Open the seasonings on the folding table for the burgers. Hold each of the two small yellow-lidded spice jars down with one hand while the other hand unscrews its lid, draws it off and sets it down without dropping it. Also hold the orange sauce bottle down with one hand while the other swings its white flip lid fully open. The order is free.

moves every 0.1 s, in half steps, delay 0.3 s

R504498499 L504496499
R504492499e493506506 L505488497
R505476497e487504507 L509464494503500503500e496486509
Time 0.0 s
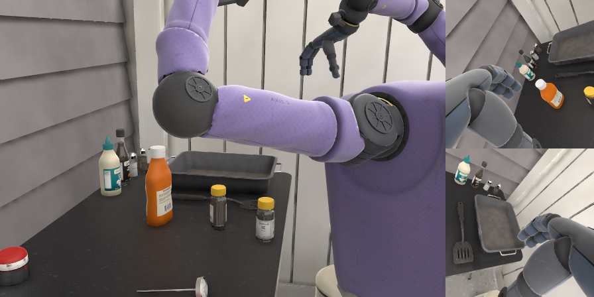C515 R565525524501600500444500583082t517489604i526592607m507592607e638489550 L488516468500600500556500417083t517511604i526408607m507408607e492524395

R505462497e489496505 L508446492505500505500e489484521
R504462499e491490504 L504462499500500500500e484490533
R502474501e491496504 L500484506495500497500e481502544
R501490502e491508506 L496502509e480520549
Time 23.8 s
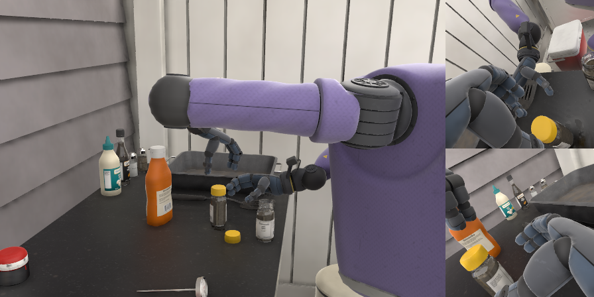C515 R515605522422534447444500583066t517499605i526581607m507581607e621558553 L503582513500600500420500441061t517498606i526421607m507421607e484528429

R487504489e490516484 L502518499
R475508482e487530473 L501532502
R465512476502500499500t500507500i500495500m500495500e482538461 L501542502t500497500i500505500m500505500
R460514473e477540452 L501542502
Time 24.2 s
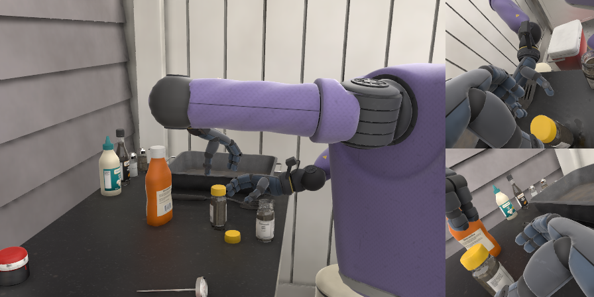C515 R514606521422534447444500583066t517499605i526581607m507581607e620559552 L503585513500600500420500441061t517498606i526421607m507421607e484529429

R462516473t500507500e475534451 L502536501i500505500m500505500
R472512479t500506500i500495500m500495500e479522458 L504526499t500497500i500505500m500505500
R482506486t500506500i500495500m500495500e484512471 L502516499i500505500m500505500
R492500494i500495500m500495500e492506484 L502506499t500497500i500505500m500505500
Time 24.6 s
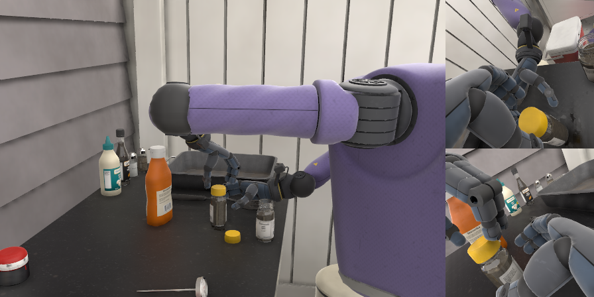C515 R505610515422534447444500583056t517505605i526577607m507577607e615567542 L502594514500600500420500441054t517496606i526426607m507426607e484533431

R499498496t500505500i500495500m500495500e496504491 Lt500497500i500505500m500505500
R502496499t500499500i500495500m500495500 Li500505500m500505500
Ri500495500m500495500 Lt500497500i500505500m500505500
Ri500495500m500495500 Lt500497500i500505500m500505500
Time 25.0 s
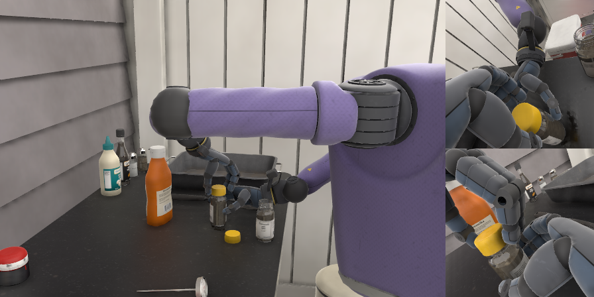C515 R502611513422534447444500583045t517510605i526572607m507572607e613568539 L502597514500600500420500441046t517493606i526431607m507431607e485534432

Ri500495500m500495500 Lt500496500i500505500m500505500
Ri500498500m500495500 Lt500496500i500505500m500505500
Ri500501500m500494500 Lt500496500i500505500m500505500
Lt500501500i500501500m500505500
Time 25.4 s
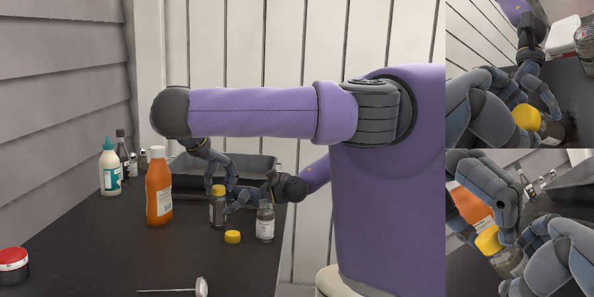C515 R502611513422534448444500583041t517509605i526566607m507566607e613568538 L502597514500600500420500440037t517490606i526437607m507437607e485534432

Rm500494500 Lt500492499i500505498m500503499
Lt501477495i500514494m500507497
Lt503463489i500522490m500512496
Lt504461486i500524488m500513495
Rm500494499 Lt504461486i500526488m500515495
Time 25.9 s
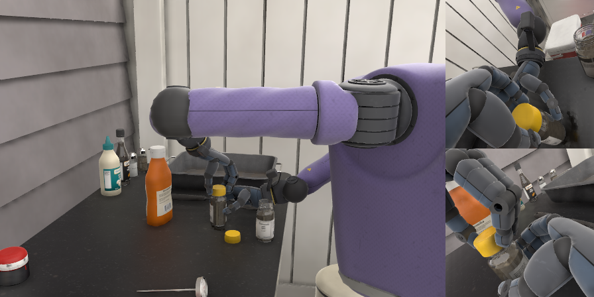C515 R502611513422534448444500583040t517508605i526564607m507564607e613568538 L502597514500600500420500440033t517489606i526440607m507440607e485534432

hold
Rt500502500i500499499m500499499 Lm500516495
Rt500516499i500489497m500494498
Rt502531494i500480493m500489497
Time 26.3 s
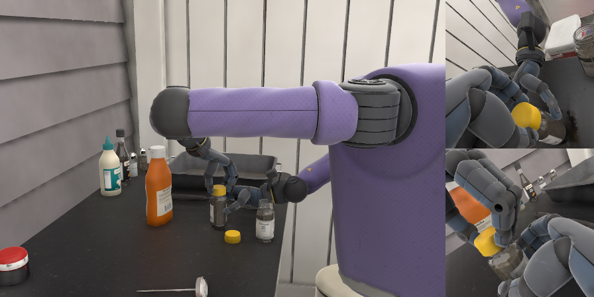C515 R502611513422534448444500583040t517508605i526564607m507564607e613568538 L502597514500600500420500440030t516486606i526440607m507440607e485534431

Rt503540488i500474489m500485495
Ri500474489m500485495
R504496499500500500500i500473488m500484495
hold
R504496499500500500500
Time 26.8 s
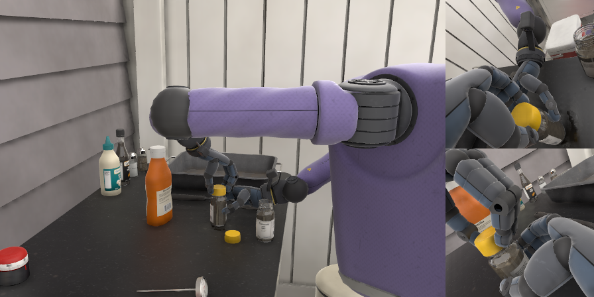C515 R502611513422534448444500583035t517512606i526563606m507563606e613568538 L502597514500600500420500440030t516486606i526441607m507441607e485534431

L502494499
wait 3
R502500499 L504496499501496502500
R502502499 L502496501500490500500
R504502499 L502494501500470500500
R504504499 L502494501500452500500
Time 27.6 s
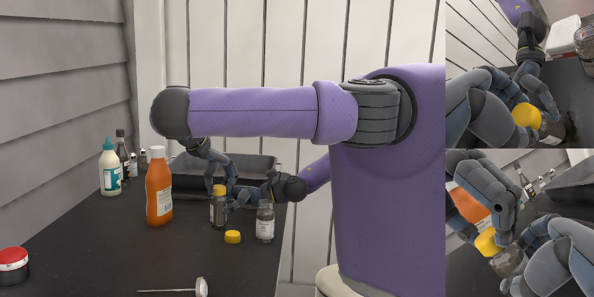C515 R502611513422534448444500583035t516512606i526563606m507563606e613568538 L502597514500600500420500440030t516486606i526440607m507440607e485534431

L502494501501444502500t507462486i500526487m500516494e499478473
L501494502501444502500
L501494502502444499500t512462486
L500494500502444499500
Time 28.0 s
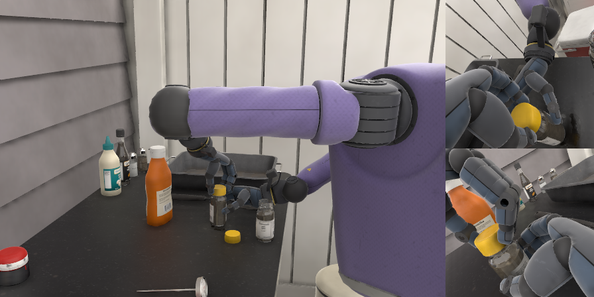C515 R502611513422534447444500583035t517513606i526563607m507563607e613569538 L502597514500600500438500421030t512486605i526441607m507441607e484531426

L502494499500446500500
L502494501500448500500e500506492
L504494501500448500500
L502496499500444500500
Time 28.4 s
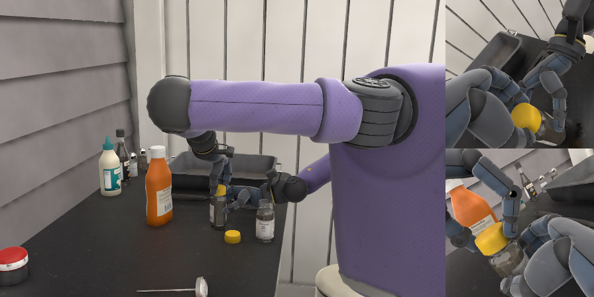C515 R502611513422534447443500582035t517513605i526563607m507563607e613569538 L502597514500600500474500403030t514486606i526441607m507441607e485528423

L502496499500440500500
L502494499500434500500t508461486
L502494499500424500500
Rt505537487i500472488m500483494 L500494500500416500500
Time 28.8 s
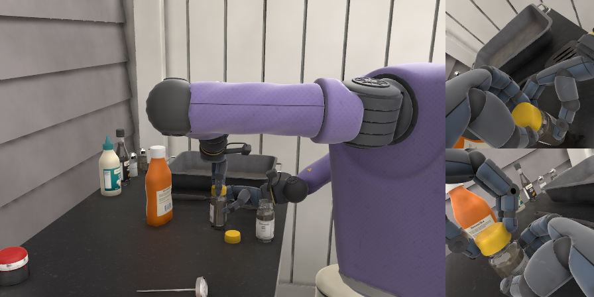C515 R502611513422534447444500583035t517513605i526563607m507563607e613569538 L501597514500600500515500401030t516486606i526441607m507441607e484531422

L500494500498412501500
L499494498498410501500e508506578
L501494498501410502500
L501494498501408502500
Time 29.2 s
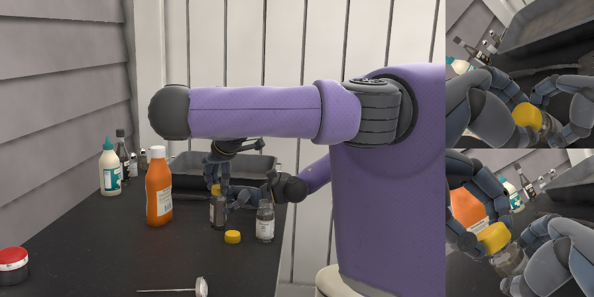C515 R502611514422534447444500583035t517513605i526563607m507563607e613569538 L501596514500600500567500426030t517486606i526441607m507441607e485534431

L501494496498408501500e518508576
L501494496498412501500
L501494498499424502500e520500559
L501494498498442501500t505473494i500518493m500510497e519482549
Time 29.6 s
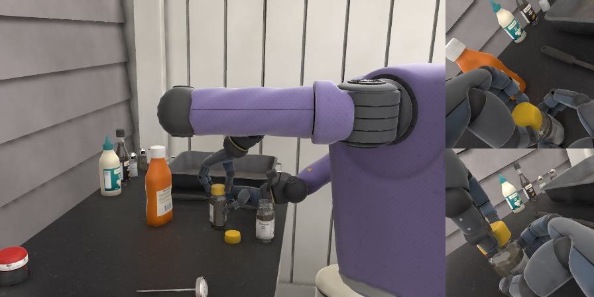C515 R502611514422534448444500583035t518513605i526563607m507563607e613569538 L500597514501600501599500484030t517486606i526441607m507441607e487535446

L501494498498464501500t501493500i500504499m500502500e513478532
L503494497498482501500t500501500i500498500m500498500
L503494497498494501500t500503500i500496500m500496500e505488511
L504494499498506501500t501505499i500493500m500493500e504484507
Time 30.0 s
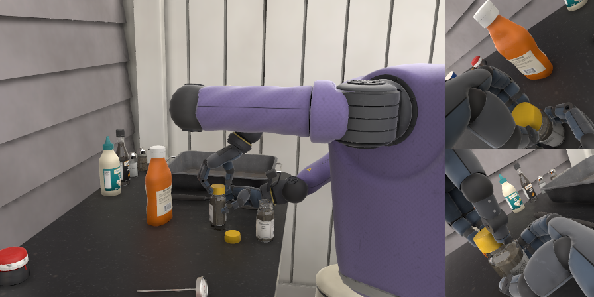C515 R501611514422534448444500583035t518513605i526564607m507563607e613569538 L500596514500600501594499534031t517487606i526441607m507441607e490533456

Rt502537487 L506494498498526501500t501513498i500482499m500483499e498486494
L506500498498550499500t501510499i500486499m500486499
L504500499499576498500t500505500
L504498499499594498500t500499501i500497500
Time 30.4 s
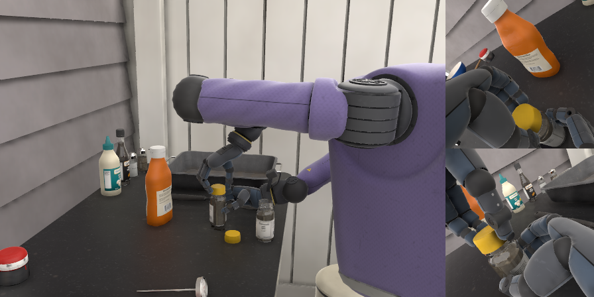C515 R502611513422534448444500583035t518513605i526563607m507563607e613569538 L501596514500600500594500533041t516491606i526435607m507435607e491530456

L504498499500602500500
L502498499500604500500t500498500
L504498499499604498500
L504498501499600498500e493494425
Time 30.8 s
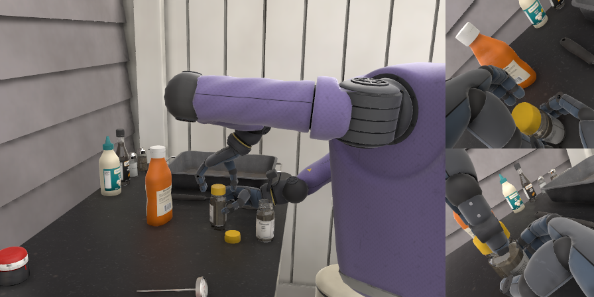C515 R502611513422534448444500583035t517513605i526563607m507563607e613569538 L501596514500600500596500474060t517498606i526423606m507423606e486529442

L502496501502588499500
L502496499502578499500
L502498499500568500500e501486479
L502498499500558500500
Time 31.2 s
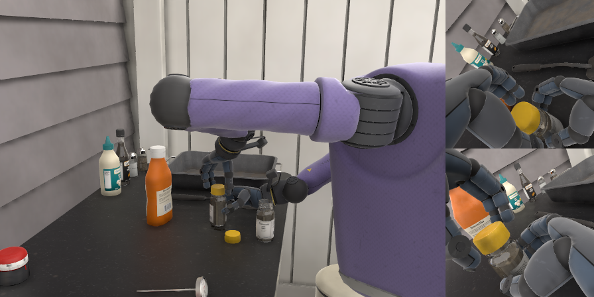C515 R502611513422534448444500583035t517513605i526563607m507563607e613569538 L501596514500600499551499414059t517497605i526423606m507423606e484528425

L502496499500550500500
L502498499500546500500
L502498501500546500500t500496500i500504500m500504500
L502498499500548500500t500494500i500505500m500505500e498520509
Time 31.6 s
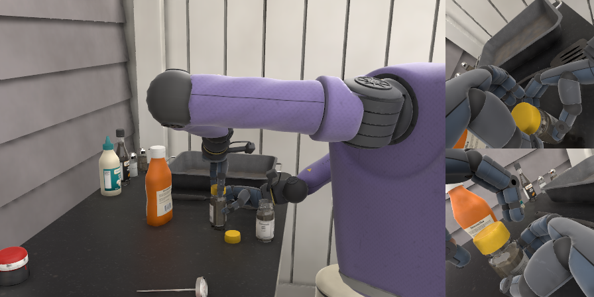C515 R502611513422534448444500583035t517513605i526563607m507563607e613569538 L501596514500600500505500400059t517497605i526423606m507423606e485525422

L504498499501548502500i500505500m500505500e497536505
L503498497500550500500t500495500i500505500m500505500e498538509
L504496499500550500500t500495500i500505500m500505500e500538515
L504498499500556500500t500495500i500505500m500505500
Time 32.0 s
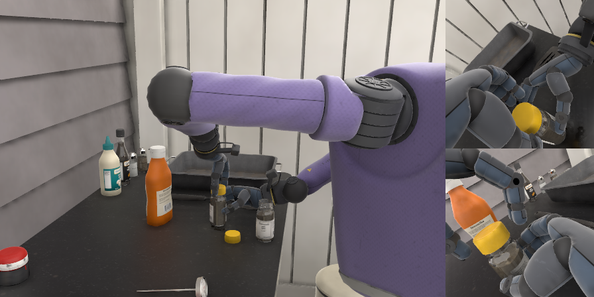C515 R502611513422534448444500583035t517513605i526563607m507563607e613569538 L501596514500600500470500405052t517493605i526426606m507426606e484529423

L504498499500564500500i500505500m500505500
L504496501501554502500t500496500i500505500m500505500
L502496499501532502500t500501500i500505500m500505500
L502498499500514500500i500505500m500505500
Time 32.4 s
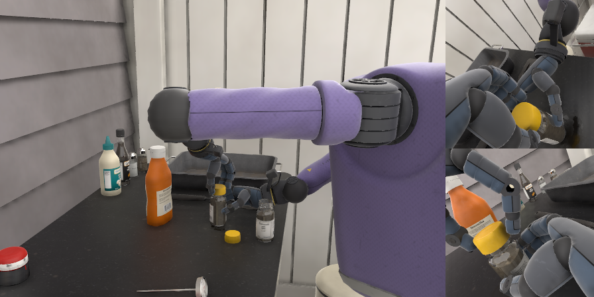C515 R502611513422534448444500583035t517513605i526563607m507563607e613569538 L502596514501600500434500425041t517488605i526432606m507432606e484535428

Li500505500m500505500
Li500505500m500505500
Li500499500m500505500
Lt500490499i500505498m500502499
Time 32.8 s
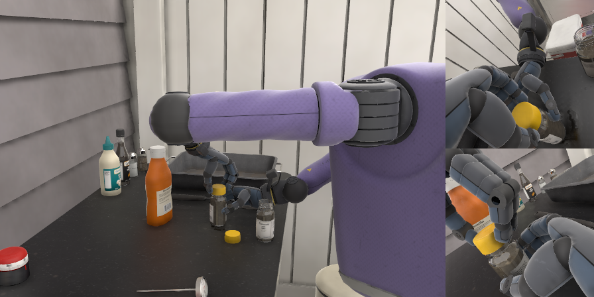C515 R502611513422534448444500583035t517513605i526563607m507563607e613569538 L502596514501600500419501441036t517488606i526437606m507437606e485536431

Lt501475495i500514495m500507498
Lt503463489i500522490m500512496
Lt503463487i500524488m500513495
Lt504463487i500526488m500515495
L502496499m500516495
hold
Lt504463486m500515495
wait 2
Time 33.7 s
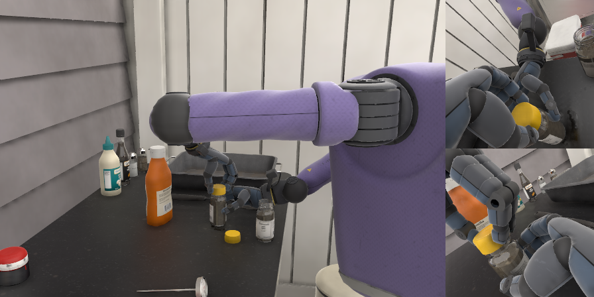C515 R502611513422534448444500583035t517513605i526563607m507563607e613569538 L502596514501600500420501441030t517485606i526440606m507440606e485536431

L502496499501486502500
L502496499501470502500
L500496500500450500500
L501496502500434500500e499478471
L500496500500434500500
L500496500500444500500
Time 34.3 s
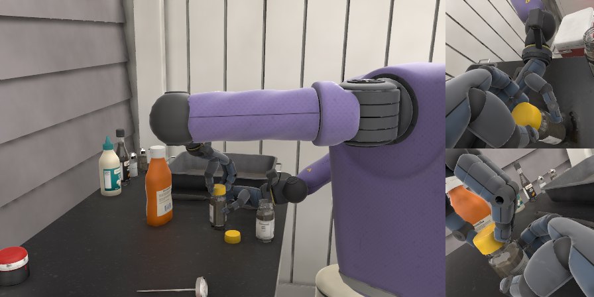C515 R501611513422534448444500583035t517513605i526563607m507563607e613569538 L502596514500600500435500424029t517485606i526440606m507440606e484535426

L500496500500448500500e500480492
L502496501500448500500
L502496501500448500500
L502496499500448500500e501498502
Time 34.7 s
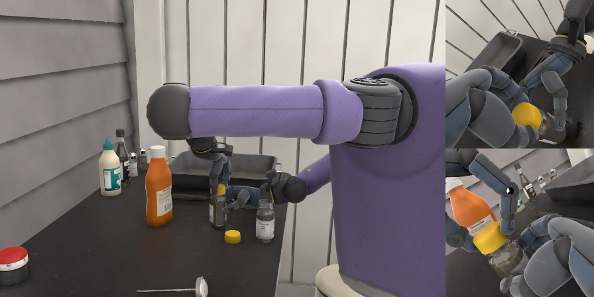C515 R501611513422534448444500583035t517513605i526563607m507563607e613569538 L501596514500600500474500403029t517485606i526440606m507440606e484530422

L500496500500446500500
L500496500500440500500
L500496500500432500500
L500496500501424502500e500506539
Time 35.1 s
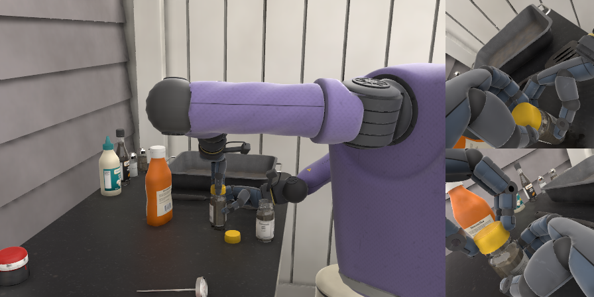C515 R502611513422534447444500583035t517513605i526563607m507563607e613569538 L501596514500600500513500401030t517485606i526440606m507440606e484529421

L500496500501416502500
L498496501501412502500e504502569
L498496499500410500500
L498494499500410500500
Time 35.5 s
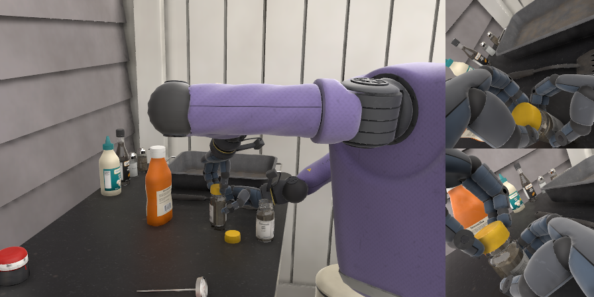C515 R501611513422534448444500583035t517513605i526563607m507563607e613569538 L501596514500600500565500424030t517485606i526440606m507440606e484531429

L499496498501410502500e516508578
L499496498501412502500
L499494498500414500500
L499492496498428501500e517504549
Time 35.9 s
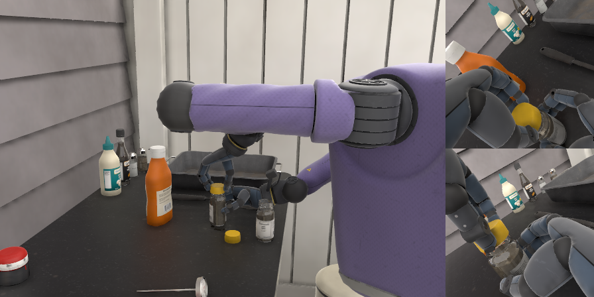C515 R501611513422534448444500583035t517513605i526563607m507563607e613569538 L500596514500600500598500481029t517486606i526441606m507440606e487533444

L501488498498448501500e514486538
L501484498500468500500e510478524
L499484498e505478511
L499488498e504484507
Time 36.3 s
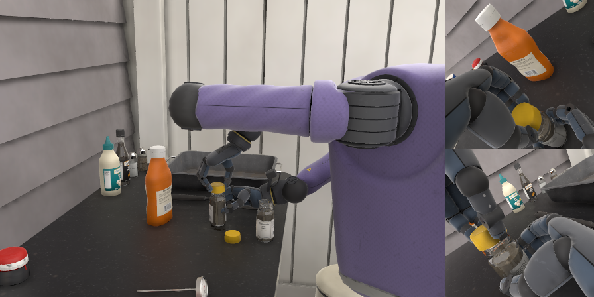C515 R501611513422534448444500583035t517513605i526563607m507563607e613569538 L500594513500600500594500533029t517486606i526441606m507441606e490533455

hold
hold
hold
hold
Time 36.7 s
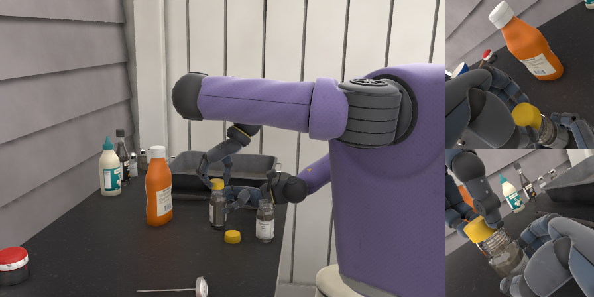C515 R502611513422534448444500583035t517513605i526563607m507563607e613569538 L500592513500600500592500538029t517485606i526441606m507440606e491530456

L502490499
L498478494500504500500e499480496
L487466483500514500500e490464471
L473458468500524500500e484464446
L461470452500536500500e476480415
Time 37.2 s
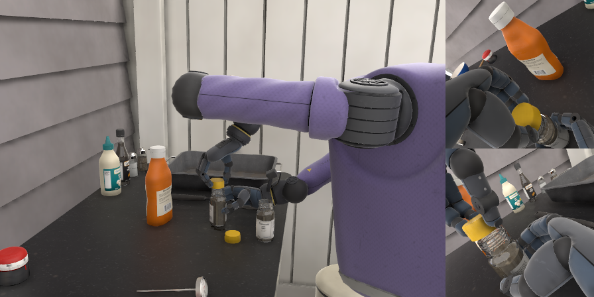C515 R501611513422534448444500583035t517513605i526563607m507563607e613569538 L499591513500600500593500537029t517485606i526441606m507440606e490528455

L455494446499544498500e475498399
L461530454499548498500e483520411
L476560471500548500500e488536433
L492588484499548502500e494542460
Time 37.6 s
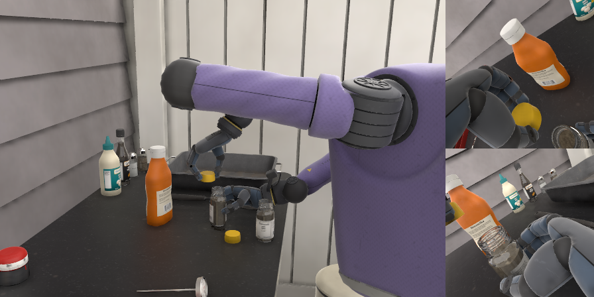C515 R502611513422534448444500583035t517513605i526563607m507563607e613569538 L491586504501600500599499512029t517485606i526441606m507440606e486523438

L500598494501546502500e497538480
Ri500473489m500482494 L503590497500540500500
R504502501 L502576499500532500500
R504500501 L502554499502518499500
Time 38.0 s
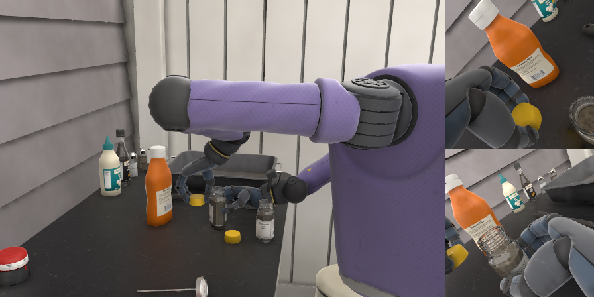C515 R502611513422534448444500583035t517513605i526563607m507563607e613569538 L487603500500600500597500476029t517485606i526441606m507440606e484531428

Rt503529493i500479493m500486496 L502534499502508499500t503470492i500519492m500511497
R504498499t501510499i500493498m500495499 L502518499t501489499i500507498m500504499
Rt500499500i500501500m500501500 L502508499t500501500i500499500m500499500
Rt500497500i500503500m500503500 Lt500503500i500497500m500497500
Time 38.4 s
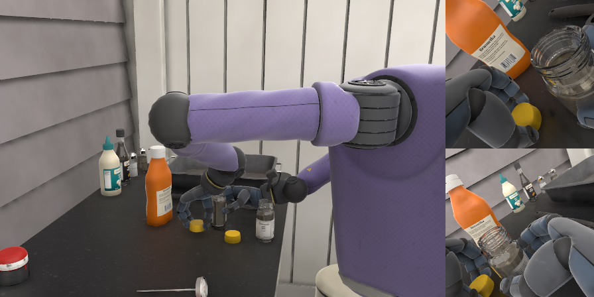C515 R502611513422534448444500583035t517513605i526563607m507563607e613569539 L487617500500600500592500461030t517486606i526440606m507440606e484537427

Rt500496500i500505500m500505500 Lt500504499i500495500m500495500
Rt500486499i500517499m500517499 Lt500513499i500483500m500483500
Ri500519499 Lt500513499i500481499m500482499
Rt500491500i500512500m500511500 Lt500508500i500487500m500487500
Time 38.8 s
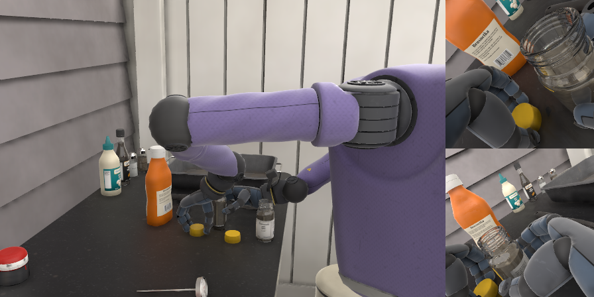C515 R502611513422534448444500583041t517509606i526566607m507566607e613569539 L487618500500600500592500461036t517489606i526437607m507437607e484537427

Rt500498500i500504500
R504494501 Lt500499500
Rt500502500i500499500 Li500501500m500501500
Lt500499500
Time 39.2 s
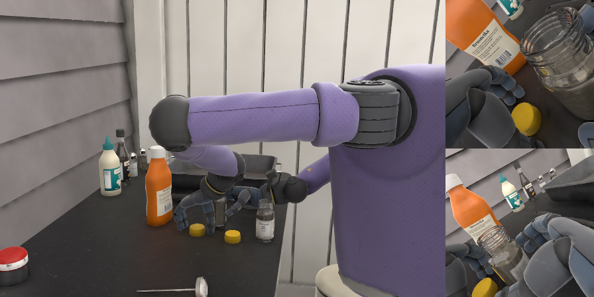C515 R502611513422534448444500583068t517497605i526582607m507582607e613569539 L487618500500600500592500461063t517500605i526421606m507421606e484537427

hold
R502496499
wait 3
R506494500 L502490499
R511492503 L504480499
R520484513498500501500 L501468498
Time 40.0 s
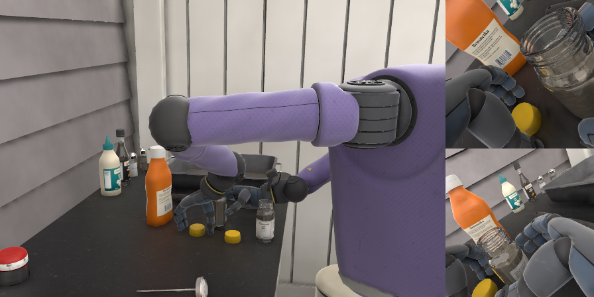C515 R502611514422534448444500583066t517500605i526581607m507581607e613568539 L487618500500600500592500461062t517499605i526422606m507422606e484537427

R532472520496500501500 L498458494504500499500
R532472520496502501500 L498462494
R519484509 L501480498e502512483
Le503528487
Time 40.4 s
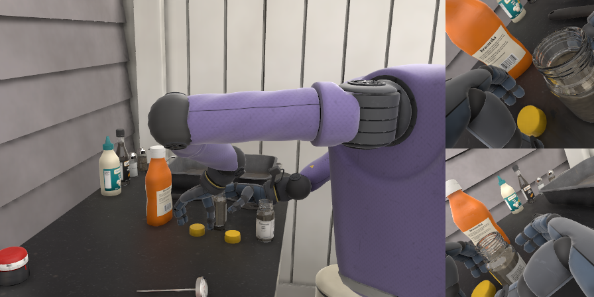C515 R506608516422533447444501583066t517499605i526581607m507581607e616566545 L487612499500600501592500461062t517499605i526422606m507422606e484535424

L501498498e503532487
Le503532489
Le504530491
Le506532490
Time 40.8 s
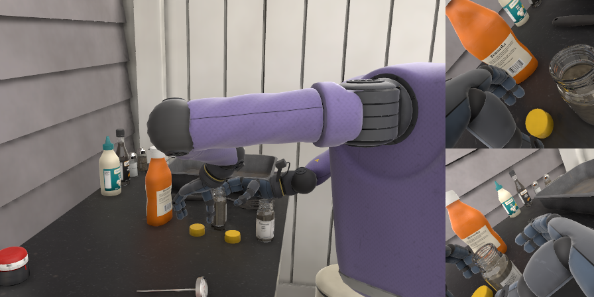C515 R508606518422533447445502583066t517499605i526581607m507581607e618565547 L487610499501600502592500461062t517499605i526422606m507422606e485539420

Le506532490
Le506530492
L502496501e507530494
Le509532494
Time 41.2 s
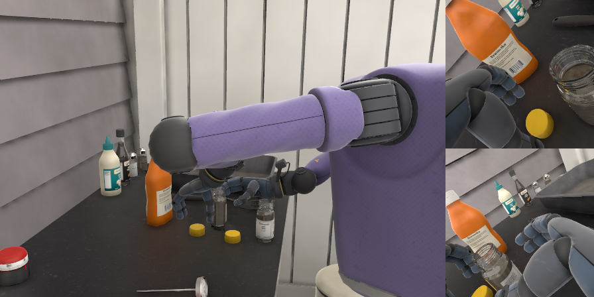C515 R508606518422533447445502583066t517499605i526581607m507581607e618565547 L487610499501600502592500461062t517499605i526422606m507422606e486546417

Le509532494
Le509532494
Le511534495
Le511536495
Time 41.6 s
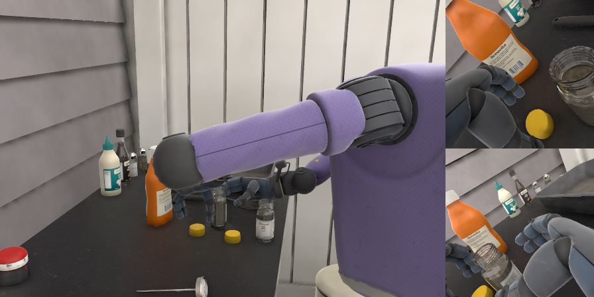C515 R508606518422533447445502583066t517499605i526581607m507581607e618565547 L487610499501600502592500461062t517499605i526422606m507422606e488553415

Le514536496
L502498501e514536498
L504496501501502502500e516538498
Le518542499
